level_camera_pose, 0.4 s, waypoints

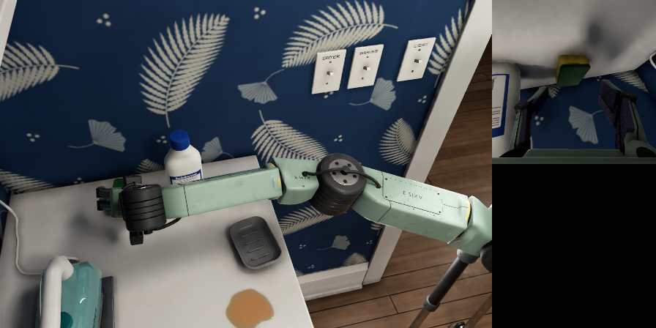R -263 762 611, -37 67 64, -93 -23 -30, 86. Camera 848, 0 73 68, 100 0 0
R434690403463567564407477470086

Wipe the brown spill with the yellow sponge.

R431697407466565568406478474094
